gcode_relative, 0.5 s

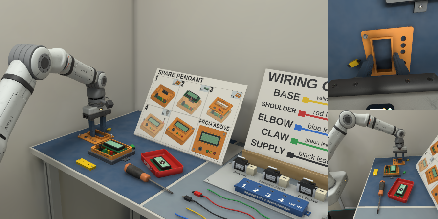R 674 156 19, 0 0 -100, -100 9 0, 44. Camera -247 -787 566, 79 52 -32, 56 -83 2

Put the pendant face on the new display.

G91 G1 X-0.3 Y0.2 Z34.8 A0.0 B0.0 C0.0 S33.6
